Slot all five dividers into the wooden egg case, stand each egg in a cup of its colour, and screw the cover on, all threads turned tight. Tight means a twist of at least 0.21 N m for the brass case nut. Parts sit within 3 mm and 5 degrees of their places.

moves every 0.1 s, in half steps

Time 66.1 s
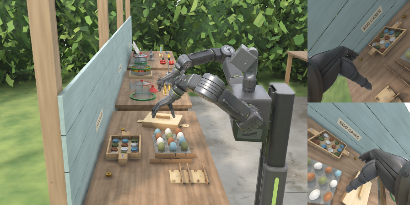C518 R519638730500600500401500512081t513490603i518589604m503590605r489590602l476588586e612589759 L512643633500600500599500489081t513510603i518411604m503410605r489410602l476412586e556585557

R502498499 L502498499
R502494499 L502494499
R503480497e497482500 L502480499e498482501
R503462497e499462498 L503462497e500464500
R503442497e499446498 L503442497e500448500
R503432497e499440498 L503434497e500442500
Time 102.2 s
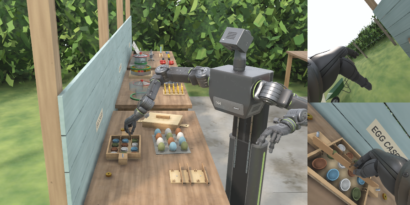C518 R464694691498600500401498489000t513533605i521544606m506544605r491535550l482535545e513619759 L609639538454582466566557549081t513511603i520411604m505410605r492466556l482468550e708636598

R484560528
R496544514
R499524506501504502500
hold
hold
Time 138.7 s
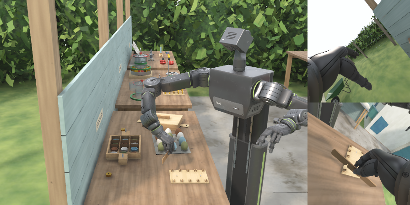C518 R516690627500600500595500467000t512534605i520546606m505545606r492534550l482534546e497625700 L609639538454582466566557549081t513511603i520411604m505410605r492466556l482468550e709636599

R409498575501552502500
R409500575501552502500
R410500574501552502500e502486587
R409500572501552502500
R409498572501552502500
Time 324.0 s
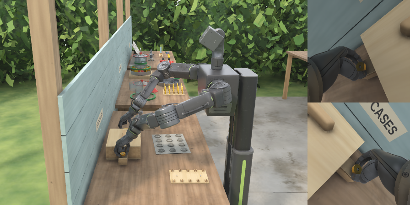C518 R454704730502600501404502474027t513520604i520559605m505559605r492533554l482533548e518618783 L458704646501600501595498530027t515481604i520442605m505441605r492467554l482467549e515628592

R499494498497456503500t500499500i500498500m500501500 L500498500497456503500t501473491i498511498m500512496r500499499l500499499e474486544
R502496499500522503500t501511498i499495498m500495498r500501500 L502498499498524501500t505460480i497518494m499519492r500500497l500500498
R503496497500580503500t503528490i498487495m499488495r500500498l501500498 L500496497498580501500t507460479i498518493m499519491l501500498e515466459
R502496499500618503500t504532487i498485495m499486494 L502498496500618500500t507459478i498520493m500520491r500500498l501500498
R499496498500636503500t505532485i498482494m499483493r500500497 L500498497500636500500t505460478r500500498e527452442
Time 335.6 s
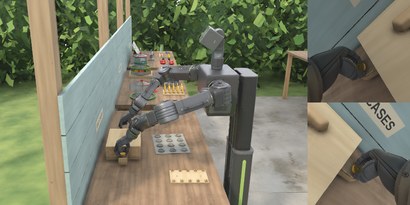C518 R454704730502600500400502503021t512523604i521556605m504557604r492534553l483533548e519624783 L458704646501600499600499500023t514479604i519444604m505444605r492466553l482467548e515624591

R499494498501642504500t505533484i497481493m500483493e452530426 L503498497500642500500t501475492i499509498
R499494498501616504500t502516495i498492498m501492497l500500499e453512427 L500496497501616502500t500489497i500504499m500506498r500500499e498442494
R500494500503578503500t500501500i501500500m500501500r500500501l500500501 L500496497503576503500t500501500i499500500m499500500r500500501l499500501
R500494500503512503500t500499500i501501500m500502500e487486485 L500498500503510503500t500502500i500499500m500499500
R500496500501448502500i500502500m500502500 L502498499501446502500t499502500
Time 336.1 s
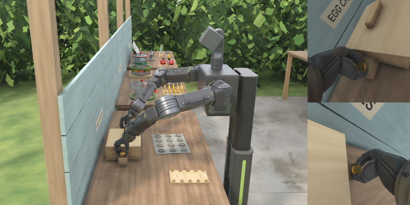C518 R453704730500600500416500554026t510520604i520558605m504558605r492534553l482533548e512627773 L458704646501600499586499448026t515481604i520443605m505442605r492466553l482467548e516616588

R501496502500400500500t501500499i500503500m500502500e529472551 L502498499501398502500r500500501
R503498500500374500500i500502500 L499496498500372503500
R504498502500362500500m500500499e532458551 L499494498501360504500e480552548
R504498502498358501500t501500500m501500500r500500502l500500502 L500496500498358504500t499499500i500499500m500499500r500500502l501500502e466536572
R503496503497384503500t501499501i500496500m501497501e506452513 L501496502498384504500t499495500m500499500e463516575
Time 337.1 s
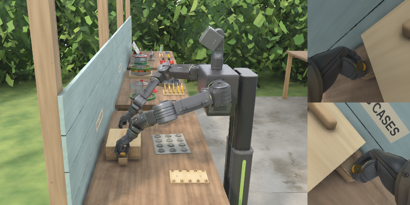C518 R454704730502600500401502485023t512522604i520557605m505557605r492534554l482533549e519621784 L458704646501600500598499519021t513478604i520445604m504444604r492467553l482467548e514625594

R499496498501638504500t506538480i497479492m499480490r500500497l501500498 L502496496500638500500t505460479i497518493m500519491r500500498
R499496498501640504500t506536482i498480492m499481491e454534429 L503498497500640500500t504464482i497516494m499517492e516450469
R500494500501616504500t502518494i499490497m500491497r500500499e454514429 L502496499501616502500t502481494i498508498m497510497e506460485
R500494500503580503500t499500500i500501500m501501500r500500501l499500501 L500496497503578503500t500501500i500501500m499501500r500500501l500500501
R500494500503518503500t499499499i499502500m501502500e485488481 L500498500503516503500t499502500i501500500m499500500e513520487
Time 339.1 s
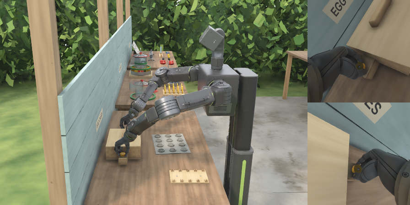C518 R454704730501600500413501550022t513522604i517557605m502555605r492534552l482533547e514627776 L458704646502600499588498453021t516477604i520445605m504443605r492467552l482467547e516617588

R501494502503528503500t498499499i502501500m504503500 L499496498503526503500t498502500i499499500e510514487
R501496502501462502500t499499499i501502500m502503500 L500498500501462502500t498502500i500499500m500499500
R500496500501410502500m501502500e525472546 L500498497501410502500t498502500i500498500m500498500
R503498500500380500500i501501500 L500496497500378503500m500498500e500568516
R504498502500366500500 L499494498498364504500m500499500e482552544
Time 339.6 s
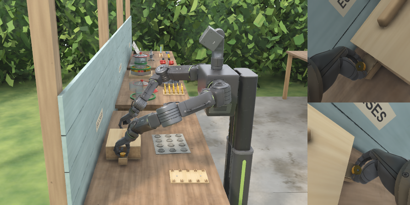C518 R453704730501600501401500517028t512518604i519560605m505560605r492534553l482533549e515623778 L458704646502600500599498487028t515482605i520441605m504441605r492467554l482467549e518624586

R505498503499362498500 L497494500498360504500e466536569
R503498503498376501500t501499501i501496500m500496500r500500502l500500501e516468526 L500496500498376504500t498495500i500499500m501503500r499500502l500500502e461520579
R500494500497412503500 L501496502500410503500t498494500m501504500e468502562
R499496498497464505500i500495500m500498500e514514514 L503498500500464503500t498499499m501504500l500500501
R503496497498530504500t501512497i499495498m500495498 L502498499498530501500t501493499i500502500m500501500
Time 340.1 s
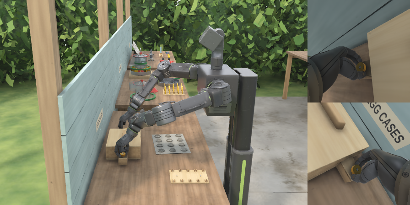C518 R453704730500600500410500456027t513517605i520556605m505557605r492534555l482533550e518618784 L457704646501600501588499547027t512481605i520440605m505443605r491467555l482467550e513628597

R504498499498584501500t503529490i498487496m500488495r499500498l500500498 L502498499498584501500t503476492i499511497m499509496r500499498l500500498e515470459
R503496500501620502500t505539482i498482493m499483492e493560479 L503498497500620500500t506461483i498519494m499516492r500500497
R500494500500636503500t507539481i497479492m499480490r500500497l501500498e469542453 L503498497500636500500t506457477i497519493m499519490l501500498
R499494498501644504500t506537481l501501498 L503498497502642499500t505458477i497518493m500520490r500500498l501499498
R499496498501630504500t503524491i497487496m500487495r500500499l500500499e449518423 L502498499501628502500t501473489i498512496m501512495l500500499
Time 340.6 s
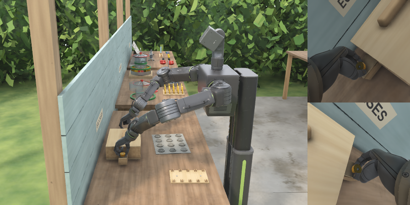C518 R454704730501600500406501533021t512522604i520556605m506556605r492534552l482534547e517627780 L458704646502600499595497470021t515477604i519444604m504444604r491466552l482466547e516621588

R500494500503594503500t500505499i500498500m499498500r500500501l500500501e457502435 L499496498503592503500t498496499i501503499m501502500r500500501l500500501e495452504
R500494500503540503500t500500499i501501500m499501500 L501496502503538503500t498502500i501500500m499500500
R500496500501472502500t501499500i501502500m500502500l500500501e501480507 L501498502501470502500t499502500i500499500m500499500l500500501
R501496502500416500500i500503500m500502500 L502498499501416502500t499501500i500498500m500498500
R503498500500382500500t501501500i500502500e537468560 L502496499500380503500i500499500
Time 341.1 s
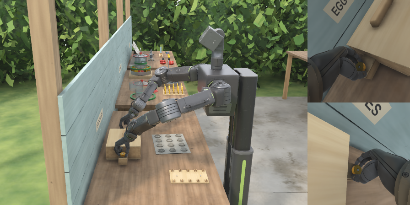C518 R453704730501600500406500535028t512519604i521559605m505559605r492534553l482533548e514626776 L458705646502600499594498467027t514481604i521442605m504441605r491467553l482467548e517620586

R504498502500366500500m500501500 L499494498500364503500m500499500
R504498502498360501500e523450541 L497494500498358504500e469544567
R503496503498372501500t500501500i499496500m501496500r500500502l500499502 L500496500498370504500t499495500i499498501m501499501r500500502l501500502e461522579
R500494503497408503500t501500500i499495500 L502498499498406504500t499497500
R500494500498460504500m500498500e504490505 L502498499498460504500t500486496i499505499m501505498r500499501l501500500e481490534
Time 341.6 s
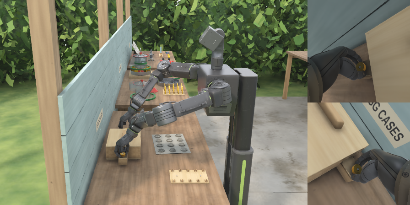C518 R453704730501600501410501457026t513519604i521557606m506557606r492533555l482533550e518617783 L457704646501600500589499546028t512481605i520440605m505440605r491467555l482467550e513628596

R502496499500526503500t501514497i499495498m500495498l501500500 L502498499500526503500t503470489i498515496m500514495r500499498l500500498
R503496497498580501500t502531489i498488496m499488494r500500498l501501498 L502496499498580501500t506458478i497521492m499520491r500500497e515468459
R502496499500616503500t505543478i497481492m499481490 L500496497500616500500i498518493l500500498
R500496500500634503500t506540479i497480492m499480490r500500497l501500498e476548458 L502496496500632500500t505459477i498519493m500519491r500500498l501500498e525456443
R497494500501640504500t506539479i496478492m499478490l500500498e459530438 L502498496500638500500t503460478m502518492r500500498
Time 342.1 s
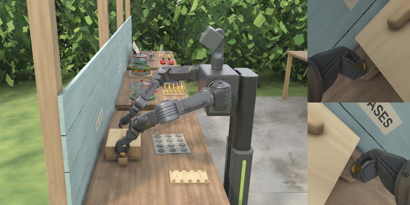C518 R454704730501600500400501503021t512523604i521556605m505558605r492534553l483533548e518625782 L458704646501600500600499500021t516477604i519444605m503444604r492466552l482467547e515623590

R498496501501630504500t504529488i497485495m499484494e449516423 L502496496501630502500t500470487i499514496m501513495e509452477
R500494500503596503500t501509498i500496499m500495499r500500501l500500501 L500494497503596503500t499491498i500505499m499504499r500500501l500500501e504468489
R503496503501560502500t500500499i502501500m501502500e470496455 L499494498503560503500t499501500i500500499m498501500
Rt500500499i501502500m501502500 Lt499502500i499499500m499499500
Rt500499500i500502500m501502500 Lt499501500i499499500
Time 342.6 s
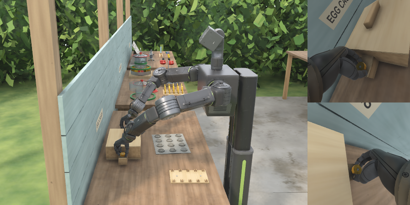C518 R453704730500600500421500561026t512519604i520558605m505559605r492533553l482533548e511626772 L457704646501600500582499442026t517481605i519442605m503443605r492466553l482467548e516616587

R503496500i500502500m501502500 Lt499501500i500499500m499498500
hold
Rm500500499 Lt499500499m500500499
hold
Lt499499499i500501500
hold
L504500502t499498500
hold
L504500502
hold
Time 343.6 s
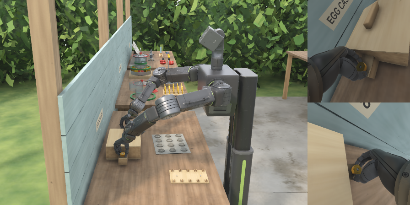C518 R454704730500600500421500562028t512519604i520559605m505560604r492533553l482533548e511626772 L457704646501600500581499441027t515482604i519442605m503442604r492466553l482467548e516616587

hold
R500500500500458500500 L505502503500458500500t500498500
R500500500500416500500e527478548 L504500502500416500500
R501498502500380500500 L500498500500380503500
R504496502500366500500 L497494497499364506500t501500500e490566535
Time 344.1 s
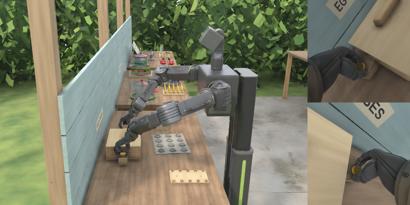C518 R453704730501600500403501524029t512518604i520559605m505560604r492533553l482533548e514623777 L458705646502600499598498479026t515480604i519442605m503441604r492466553l482467548e518623586

R505498503500360500500t500502499 L497494500499358506500t501501500m500501500
R504498502498364501500t501501500i499498500m500499501r500500502l500500502 L500494500500362503500t498501500i500499500m503500501r500500503l500500503e461526579
R501496502498396504500t501500500i499495500m500497501e507466512 L501496502500394503500m503502501e463506572
R500494500497440505500e508490509 L503496500498440504500m502503501
R502496499497510503500t500501500i500500499m500499500 L503496500497510503500t500485497i500507499m500506498r500500499l500500499
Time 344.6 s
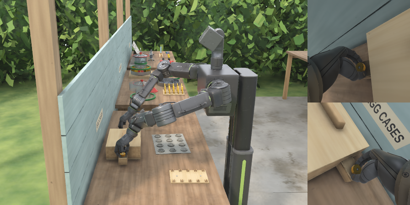C518 R453704730500600500411500455026t513518604i520557605m505557605r492533555l482533550e518617783 L457704647500600500588499548027t513481604i519441605m505442605r492466555l482467550e513628597

R503496497498570501500t501517496i499494498m500494497r500501499l500500499 L504498499498570501500t502470489i499515496m499513494r500500497l500500498e512470464
R503496500500612500500t502531489i499488496m499488494r500500498l500500498e496558485 L504498499500612500500t502473491i499513497m499511495l501500498
R500494500500634503500t505539480i498480493m499480490r500500497 L505498496500632500500t501476491i499509497m500512495r500500498l501500498
R499494498501642504500t505538480i497479492m499479490l501500498e459534438 L503498495500640500500t501473489i498510497m500514494r500500498l501500498e520448452
R499494498501636504500t504529487i497484495m500484494e449520423 L502498496500636500500t501477491i498509497m500511495
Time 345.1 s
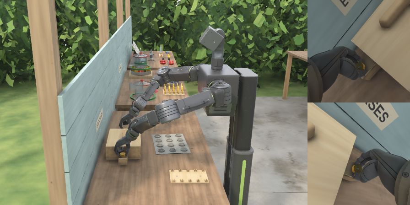C518 R454705730501600499404501528021t512523604i521556605m504557604r492534552l482533548e517626781 L458704647502600499597498476021t515477604i520445604m504443605r492466552l483467547e516622588

R500494500503604503500t501511497i498495499m500495499r500500501l500500501e454502432 L499496496501604502500t500492498i499503499m500504499r500499500l500500501e500446497
R500494500503560503500t500499500i500501500m501502500 L497496497503558503500t500501500i501500500m501500500r500500501
R500494500503492503500t500499500i500502500m500502500e495484497 L500498500503490503500t499502500i501499500m500499500
R501496502501430502500t501499500i500502500m500502500 L502498499501430502500t498502500i500499500m500498500
R501496502500388500500m500501500e533470556 L502498499501388502500i500499500m500498500
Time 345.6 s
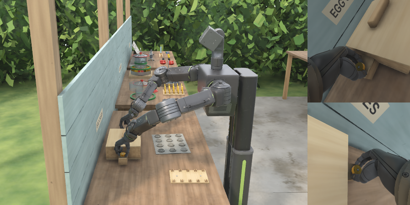C518 R453704730500600500408500540027t513519604i521558605m505559605r492534554l482533549e513625775 L458705647502600499593498463026t515480604i520443605m504440605r492466553l482467548e517619586

R504498502500368500500 L497496497500368503500i500499500
R504498502500360500500t499502499e527456545 L499494498498360504500e475546557
R504498502498364501500t499501500i499498500m501498500r500500502l500500501 L500496500498364504500t498498501i499498501m501501501r500500503l500500502e461526579
R501496502497396503500i499496500m501496500e501456507 L501496502498396504500t498501501m501504501e463508572
R498494501498440504500t500499500i500498500 L502496499498440504500
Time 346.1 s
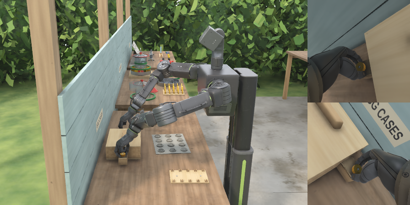C518 R454704730501600500409501459026t513519604i520558605m506558605r492534555l482533550e518617783 L458704647501600501590499545028t513481605i520440606m505441606r492467555l482467550e513628595

R502496499500508503500t501508499i500497499m500497499 L502496499498508501500t500498500i500501500m500501500e494482505
R503496497500566503500t502525492i499490497m499491496r500500498l500500498 L504498499500566500500t501482495i499508498m500507497r500500499l500500499e510472468
R503496497498608501500t504539482i497482494m499484493 L504498499500608500500t502476492i499511497m500510495r500500497l500500498
R500494500500630503500t507540479i497480492m499481491r500500497l501500498 L504498499500630500500t502476492i499510497m500511495l501500498e525462443
R499494498500640503500t507539479i497478491m499479490l501501498e463542442 L503498497500640500500t501474491i499511497m499513495l501500498
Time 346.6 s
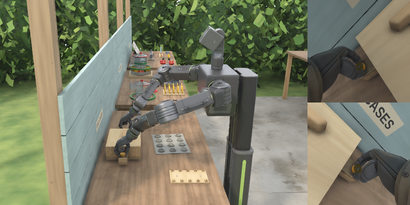C518 R454705730501600500400501507021t512523604i520557605m505557605r492534553l482533548e518624783 L458704647501600499600499497022t514478604i519444605m505442605r492467553l482467548e515623591

R499494498503640503500t506533485i497481494m499483493r500500498l501500499e452528423 L503498497500638500500t501477492i499510497m499511496r500500498e507444476
R499494498503610503500t502514496i498493498m501494498r500500501l499500500e454510429 L500496497501608502500t500491498i500504499m500504499r500500499l499500500e504454492
R500494500t500500499i499502500m503502500l500500501 Lt500501500i500499500m501500500r500500501
R501494502503498503500t499500499i500502500m502503500l500500501e493482495 L500498500503498503500t499502500i500499500m501499500l500500501
R501496502501436502500t500499500i500503500m501503500l500500501e515476531 L500498500501436502500t499502500i500498500m501497500
